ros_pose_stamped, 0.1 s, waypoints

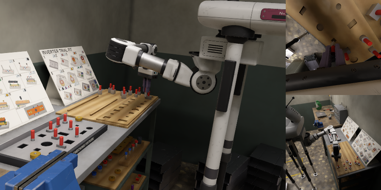R 598 -249 944, 0 -1 -100, 93 -36 0, 11. Camera -31 1107 1294, 42 -87 -25, -89 -45 9
pose: {position: {x: 0.5983, y: -0.2488, z: 0.9442}, orientation: {x: 0.823, y: 0.567, z: -0.004, w: 0.002}}
gripper: {position: 0.0109}

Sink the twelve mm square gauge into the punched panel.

pose: {position: {x: 0.6024, y: -0.1682, z: 0.9742}, orientation: {x: 0.823, y: 0.568, z: 0.000, w: 0.003}}
gripper: {position: 0.0000}
